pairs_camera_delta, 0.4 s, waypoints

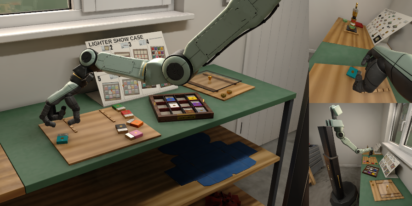R -331 85 1240, 5 99 15, -98 8 -16, 23, tips 23 27 128, 23 86 130, 8 53 90, -14 48 79. Base. Camera 629, 1 -92 -40

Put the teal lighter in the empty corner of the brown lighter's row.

position x=-3 y=+37 z=+16 rotation rx=+0.0 ry=-0.4 rz=+1.0 grip=-1 thumb thumb_x=+0 thumb_y=+0 thumb_z=+0 index index_x=+0 index_y=+0 index_z=+0 middle middle_x=+0 middle_y=+0 middle_z=+0 ring ring_x=+0 ring_y=+0 ring_z=+0 | base forward=+0 left=+0 turn_left=+0.0
